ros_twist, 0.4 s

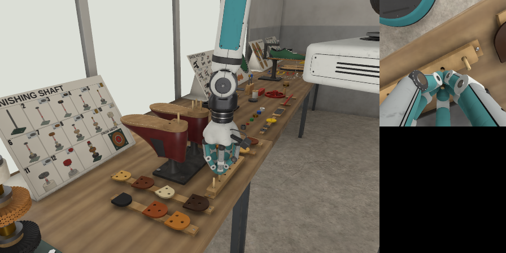R 348 258 61, 0 0 -100, 90 44 0, 2, tips 0 -8 147, 8 -2 149, 6 7 148, -6 9 149, -9 -3 148. Camera -109 771 464, 70 -61 -37, -66 -75 -1

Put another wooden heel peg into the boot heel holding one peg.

twist: {linear: {x: 0.024, y: 0.006, z: 0.199}, angular: {x: 0.00, y: 0.00, z: 0.00}}
gripper: {position: 0.000}
thumb: {thumb_x: 0.000, thumb_y: 0.000, thumb_z: 0.000}
index: {index_x: 0.000, index_y: 0.000, index_z: 0.000}
middle: {middle_x: 0.000, middle_y: 0.000, middle_z: 0.000}
ring: {ring_x: 0.000, ring_y: 0.000, ring_z: 0.000}
little: {little_x: -0.002, little_y: 0.001, little_z: 0.001}
